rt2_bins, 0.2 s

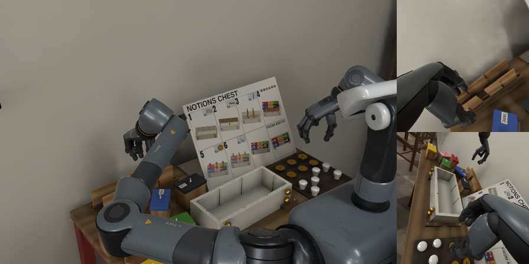R 495 -351 209, 0 2 -100, 48 88 2, 47, tips 17 14 124, 26 78 125, 6 78 125, -13 40 67. L 699 155 198, -1 0 -100, -99 -11 1, 43, tips 17 -15 124, 26 -74 125, 6 -75 125, -13 -40 67. Base. Camera -333 623 936, 73 -47 -50, -54 -84 0

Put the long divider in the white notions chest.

0 128 128 128 128 128 128 145 128 131 127 128 125 128 128 125 128 128 127 127 158 128 110 128 128 129 173 128 123 128 128 128 128 128 128 128 128 128 128 128 128 128
